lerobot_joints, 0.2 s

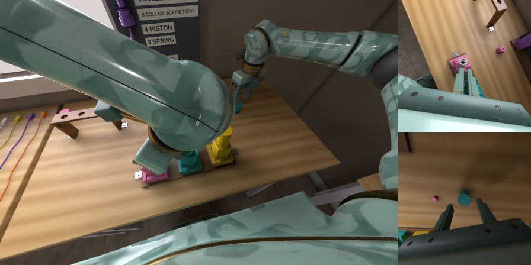R joints 104 51 -98 94 -119 102 -3, 529 -294 76, 0 1 -100, 24 -97 -1, 53. L joints 130 0 -100 124 147 -119 32, 322 48 167, 31 42 -85, 81 -58 1, 6. Torso joints 281. Base. Camera 159 -19 445, 55 -14 -82, -25 -97 0
{"right_j1.pos": 103.9, "right_j2.pos": 51.4, "right_j3.pos": -98.5, "right_j4.pos": 94.2, "right_j5.pos": -118.9, "right_j6.pos": 101.7, "right_j7.pos": -3.2, "right_grip.pos": 49, "left_j1.pos": 130.4, "left_j2.pos": -0.1, "left_j3.pos": -100.2, "left_j4.pos": 124.0, "left_j5.pos": 146.6, "left_j6.pos": -119.1, "left_j7.pos": 32.4, "left_grip.pos": 5, "t1.pos": 280.9, "forward.pos": 0.0, "left.pos": 0.0, "turn_left.pos": 0.0}

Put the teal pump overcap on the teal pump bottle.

{"right_j1.pos": 103.9, "right_j2.pos": 51.4, "right_j3.pos": -98.5, "right_j4.pos": 94.2, "right_j5.pos": -118.9, "right_j6.pos": 101.7, "right_j7.pos": -3.2, "right_grip.pos": 49, "left_j1.pos": 130.3, "left_j2.pos": -0.5, "left_j3.pos": -100.3, "left_j4.pos": 124.1, "left_j5.pos": 146.6, "left_j6.pos": -118.7, "left_j7.pos": 32.8, "left_grip.pos": 5, "t1.pos": 280.9, "forward.pos": 0.0, "left.pos": 0.0, "turn_left.pos": 0.0}
